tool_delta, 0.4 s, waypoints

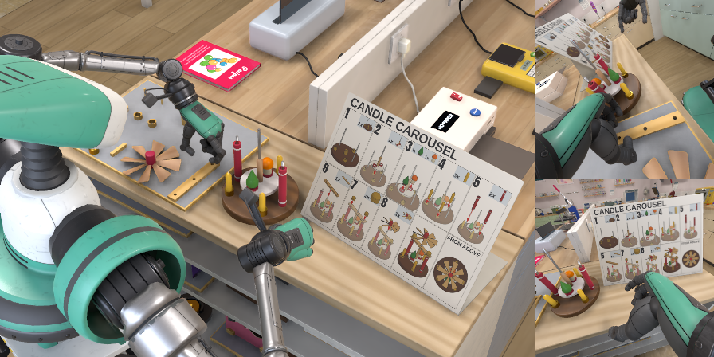R 19 1153 1093, -27 74 61, 91 -1 42, 51, tips 15 1 124, 15 92 126, 6 44 74, -10 40 66, -21 39 60. L -161 1218 1390, -8 99 -14, -87 0 50, 26, tips 16 -19 106, 16 -75 107, 6 -44 74, -10 -40 66, -21 -39 59. Base. Camera 1277, 0 68 74, 100 1 0

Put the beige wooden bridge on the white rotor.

R500500500500500500499t500500500i500500500m500500500r500499500l501500500 L504504526498491514501t500500500i500500500m500500500r500500500l501500500 B500500500
